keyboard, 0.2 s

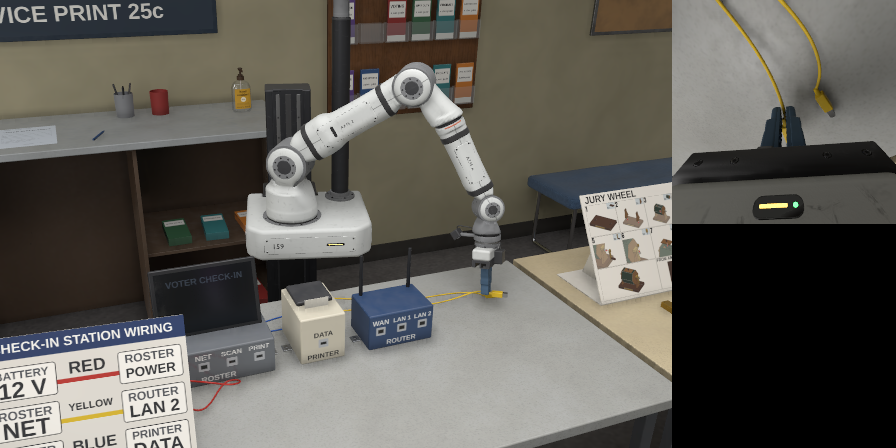R 406 872 1579, 3 98 -19, 47 16 87, 5. Base. Camera 920, 0 40 92, 100 -1 0

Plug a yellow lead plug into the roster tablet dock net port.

> a6 r19 s43 k3 q6 j1 x5
